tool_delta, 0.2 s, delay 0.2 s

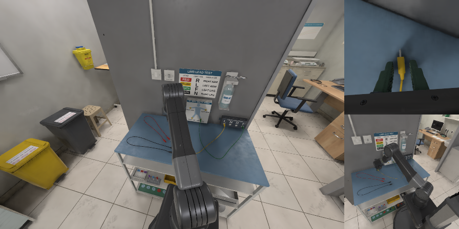R -4 722 840, -10 91 41, 97 0 24, 27. Base. Camera 737, 0 60 80, 100 0 0

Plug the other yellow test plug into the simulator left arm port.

R500500500500500500473 B500500500
